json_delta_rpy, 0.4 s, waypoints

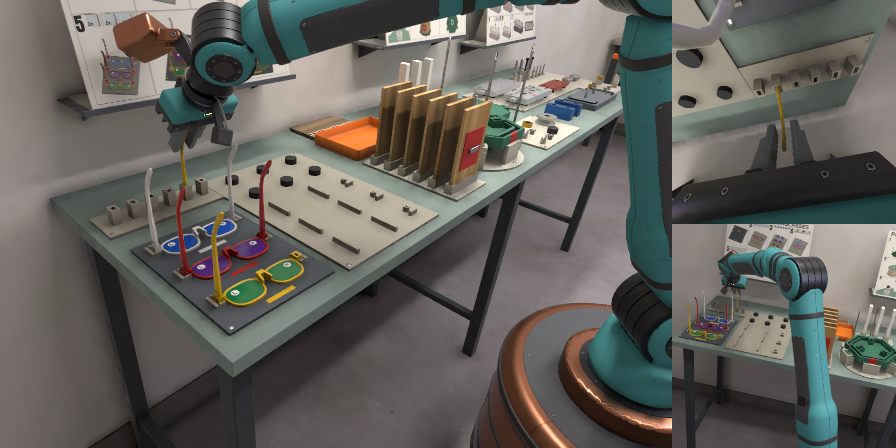R 940 -82 879, 47 -40 -79, 65 76 0, 19. Camera 669 657 1173, 0 -86 -51, -100 -4 6

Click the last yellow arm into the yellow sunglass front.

{"arm": {"position": {"x": 0.7, "y": -0.5, "z": -1.9}, "rotation": {"roll": 0.2, "pitch": 0.6, "yaw": -0.6}, "grip": 0.00}}
